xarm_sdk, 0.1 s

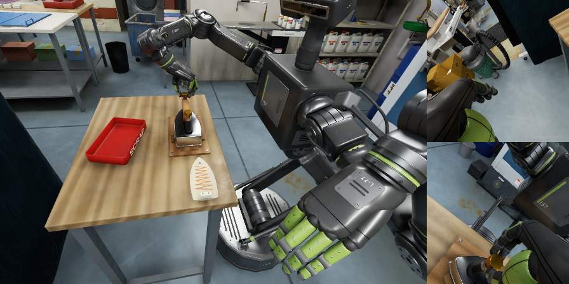R 396 -152 1010, 0 0 -100, -100 -3 0, 18, tips 16 30 124, 23 64 125, 6 63 125, -10 42 56, -22 42 51. L 271 480 1099, 1 0 -100, -97 -26 -1, 96, tips 15 12 123, 21 -106 124, 4 -106 125, -13 -107 122, -28 -104 102. Base. Camera 462 596 1406, -20 -73 -65, -98 20 6
right.set_servo_cartesian([396.2, -151.6, 1010.2, 179.8, 0.2, -88.3])
right.set_gripper_position(162)
right.move_thumb(16.0, 30.1, 124.2)
right.move_index(23.3, 63.7, 124.9)
right.move_middle(5.6, 63.0, 125.5)
right.move_ring(-10.3, 41.8, 56.3)
right.move_little(-21.8, 41.7, 51.1)
left.set_servo_cartesian([270.6, 479.8, 1098.5, -179.5, -0.1, -75.1])
left.set_gripper_position(850)
left.move_thumb(15.0, 12.0, 123.1)
left.move_index(21.1, -105.7, 124.2)
left.move_middle(4.0, -106.2, 125.3)
left.move_ring(-12.6, -106.9, 121.5)
left.move_little(-28.2, -104.4, 102.2)
base.move(0.0, 0.0, 0.0)

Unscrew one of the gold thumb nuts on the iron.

right.set_servo_cartesian([396.2, -151.6, 1010.7, 180.0, -0.4, -59.2])
right.set_gripper_position(30)
right.move_thumb(14.8, 46.1, 119.1)
right.move_index(22.4, 57.5, 123.2)
right.move_middle(5.6, 54.9, 122.4)
right.move_ring(-10.6, 42.7, 55.8)
right.move_little(-21.5, 41.7, 51.0)
left.set_servo_cartesian([270.6, 479.6, 1098.6, -179.5, -0.2, -75.1])
